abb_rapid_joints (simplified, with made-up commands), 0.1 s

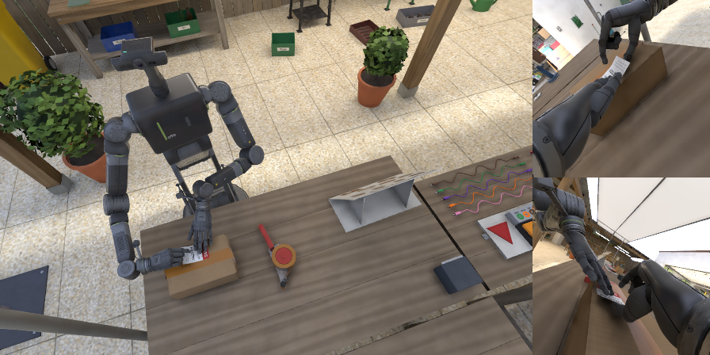R joints 30 30 -17 59 122 -81 -88, 495 -192 136, 9 77 -64, 21 61 76, 20, tips 14 21 123, 15 69 125, 7 44 70, -10 41 62, -22 40 56. L joints 36 10 -67 101 11 -70 49, 410 -104 81, 5 -15 -99, -89 44 -11, 29, tips 55 -104 75, 27 -142 99, 5 -154 101, -17 -145 97, -40 -121 88. Torso joints 377. Base. Camera 996 1 1281, -50 21 -84, 46 89 -5
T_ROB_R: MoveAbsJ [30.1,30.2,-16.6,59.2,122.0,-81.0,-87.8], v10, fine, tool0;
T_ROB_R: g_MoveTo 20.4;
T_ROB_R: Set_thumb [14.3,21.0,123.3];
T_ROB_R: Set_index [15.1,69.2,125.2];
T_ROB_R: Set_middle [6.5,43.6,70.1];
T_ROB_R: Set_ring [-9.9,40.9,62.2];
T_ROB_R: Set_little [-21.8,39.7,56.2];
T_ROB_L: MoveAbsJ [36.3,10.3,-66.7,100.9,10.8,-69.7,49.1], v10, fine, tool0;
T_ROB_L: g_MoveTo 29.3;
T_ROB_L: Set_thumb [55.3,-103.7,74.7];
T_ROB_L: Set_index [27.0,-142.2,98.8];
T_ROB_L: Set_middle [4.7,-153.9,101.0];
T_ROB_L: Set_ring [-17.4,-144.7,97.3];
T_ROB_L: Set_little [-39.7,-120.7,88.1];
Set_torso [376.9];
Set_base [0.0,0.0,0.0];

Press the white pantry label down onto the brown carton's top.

T_ROB_R: MoveAbsJ [30.1,30.4,-16.6,59.3,122.0,-81.1,-87.6], v10, fine, tool0;
T_ROB_R: g_MoveTo 24.9;
T_ROB_R: Set_thumb [15.3,17.1,122.9];
T_ROB_R: Set_index [15.4,69.4,125.2];
T_ROB_R: Set_middle [6.5,43.6,72.1];
T_ROB_R: Set_ring [-10.0,41.6,63.9];
T_ROB_R: Set_little [-21.9,40.3,57.5];
T_ROB_L: MoveAbsJ [36.7,9.9,-66.7,99.6,13.2,-70.8,48.3], v60, fine, tool0;
T_ROB_L: g_MoveTo 14.6;
T_ROB_L: Set_thumb [56.0,-103.9,74.8];
T_ROB_L: Set_index [27.7,-143.4,96.5];
T_ROB_L: Set_middle [5.3,-145.7,109.3];
T_ROB_L: Set_ring [-17.7,-140.3,101.9];
T_ROB_L: Set_little [-40.1,-122.5,85.5];
